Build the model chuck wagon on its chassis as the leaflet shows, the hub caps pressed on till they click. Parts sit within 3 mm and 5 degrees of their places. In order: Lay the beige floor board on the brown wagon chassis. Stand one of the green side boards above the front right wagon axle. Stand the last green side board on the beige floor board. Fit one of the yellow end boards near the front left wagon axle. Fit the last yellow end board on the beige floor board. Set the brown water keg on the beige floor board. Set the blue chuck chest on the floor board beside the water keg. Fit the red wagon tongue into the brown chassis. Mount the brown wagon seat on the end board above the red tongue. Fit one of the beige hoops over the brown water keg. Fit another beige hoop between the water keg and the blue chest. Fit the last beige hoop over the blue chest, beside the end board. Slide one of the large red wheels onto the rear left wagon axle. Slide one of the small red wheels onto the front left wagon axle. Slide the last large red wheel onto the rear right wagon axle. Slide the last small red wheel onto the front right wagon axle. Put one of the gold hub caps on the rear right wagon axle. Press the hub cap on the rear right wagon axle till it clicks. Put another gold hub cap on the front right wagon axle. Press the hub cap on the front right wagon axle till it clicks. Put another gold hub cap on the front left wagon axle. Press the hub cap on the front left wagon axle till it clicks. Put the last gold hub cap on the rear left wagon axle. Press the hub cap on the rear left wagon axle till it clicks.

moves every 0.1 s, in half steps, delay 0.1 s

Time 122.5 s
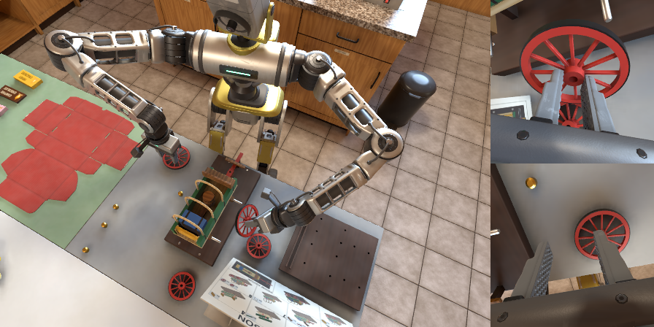C562 R434711366500600500411500545045e377631403 L501724311430570512562551560021e591665348

L447484451525500555500
L452492449523498546500
L460502451518498535500
L469512456511500522500
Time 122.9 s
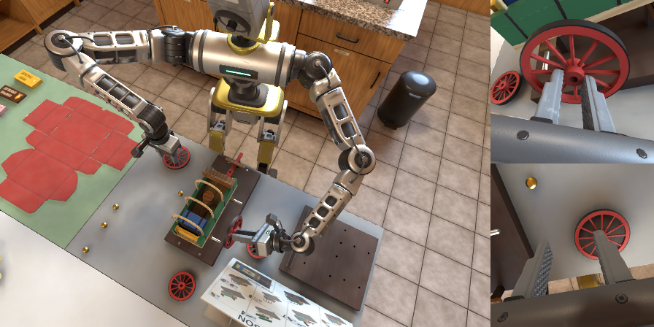C562 R434711366500600500411500545045e377631403 L491722300409536523541559570021e574679345

L481514464505500512500
L488512475
L494508485
hold
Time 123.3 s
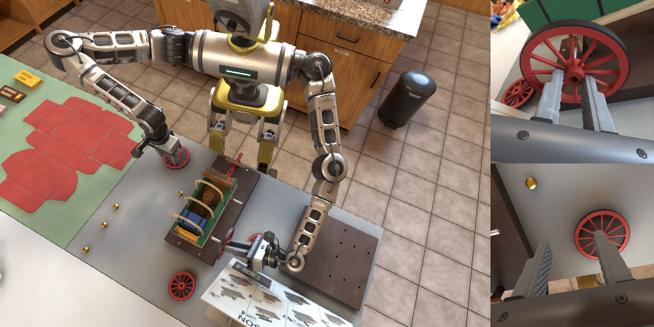C562 R434711366500600500411500545045e377631403 L486724293407527524536559572021e561682342

L501502498
hold
hold
L497500501
L495502504
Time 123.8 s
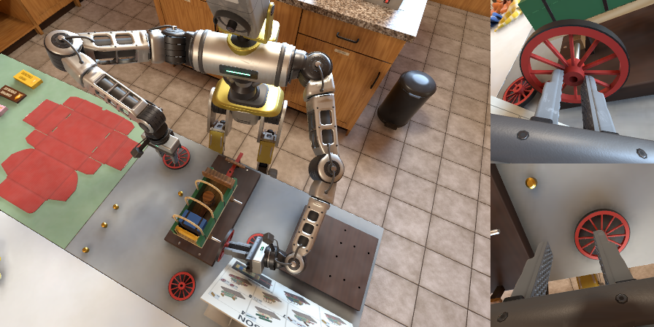C562 R434711366500600500411500545045e377631403 L486724293407528524536559572021e560682342

L493502505501500498500
L491502504
L489500503
L490500506
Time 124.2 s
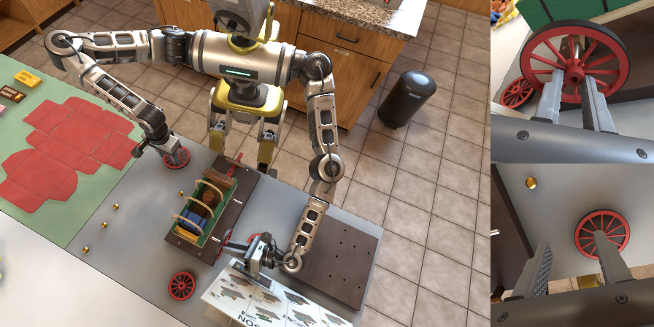C562 R434711366500600500411500545045e377631403 L484725294407528524537558572021e561682343

L490500506
L491500504
L491500504
L490500506
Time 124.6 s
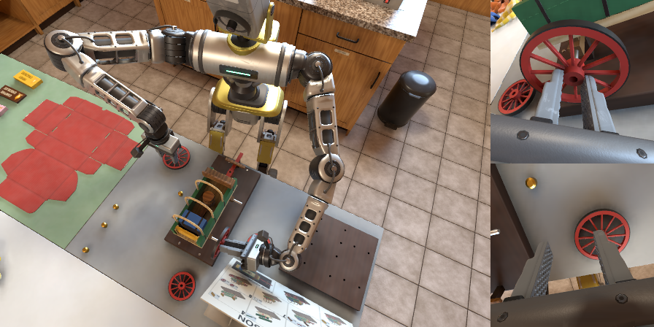C562 R434711366500600500411500545045e377631403 L482725295407528524537559572021e561682343

L490500506
L490500506
L491500504
L491500504
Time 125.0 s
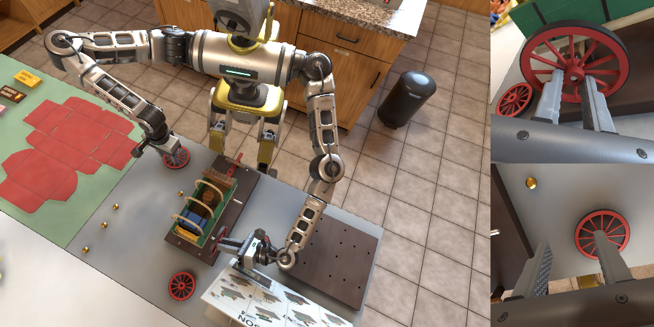C562 R434711366500600500411500545045e377631403 L480725296407528524537558572021e561683343

L488500505
L488500505
L494500503
L496500503
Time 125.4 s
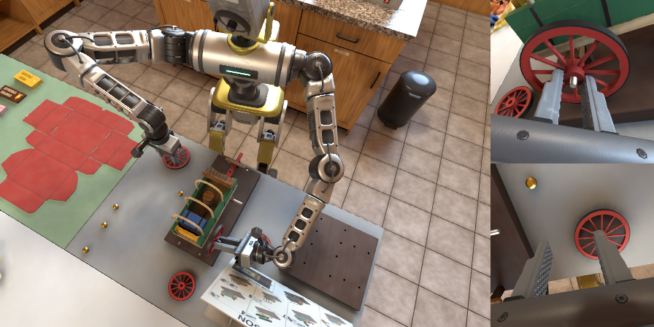C562 R434711366500600500411500545045e377631403 L478725297407528524537559572021e561683343

hold
hold
L500500500500500500513
hold
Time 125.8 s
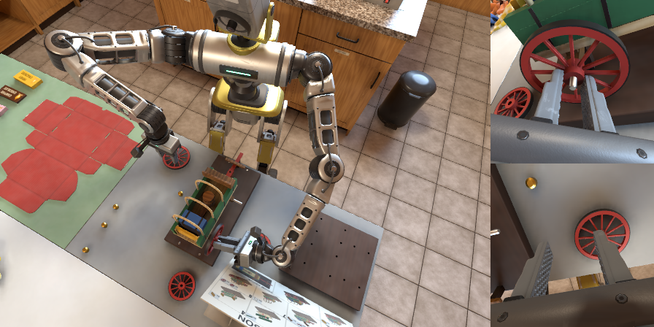C562 R434711366500600500411500545045e377631403 L478725297407528524537559572029e561683343

hold
hold
L504500497
L510500494
L521502491497502494500
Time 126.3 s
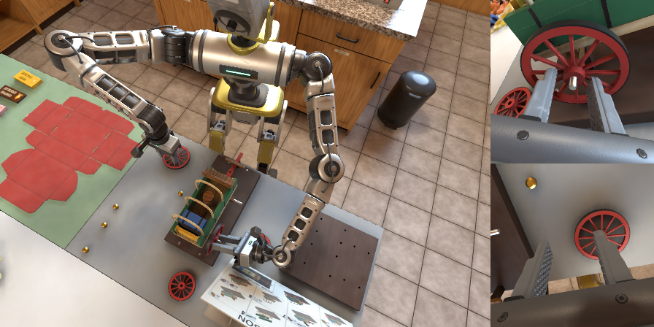C562 R434711366500600500411500545045e377631403 L478725297407528524537558572034e561683343

L533504490492504485500
L541504492487508473500e526460485
L543506496482514458500
L546508500475516450500
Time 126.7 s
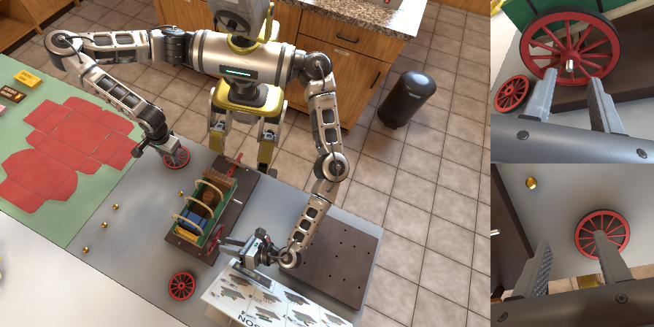C562 R434711366500600500411500545045e377631403 L486726295414545526549557566034e566675340

L546508504471516448500
L546506504471516448504
L546506504469518449500
L546506504466518450500
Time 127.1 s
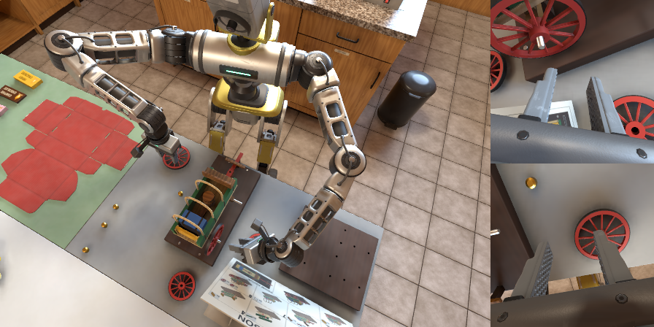C562 R434711366500600500411500545045e377631403 L496727296442579521577544547038e571661338

L548504503465518451500
L549502502465518451500
Re500502500 L547502501462516452500e493438496
L541506500462516457500e486446497
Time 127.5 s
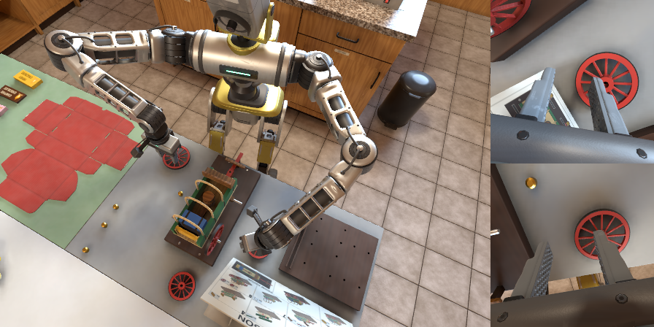C562 R434711366500600500411500545045e377631403 L506728297478597502594521527038e572647337

L535510498467514464500e483462498
L526514498476510473500
L514514499484508484500
L507510499493504492500
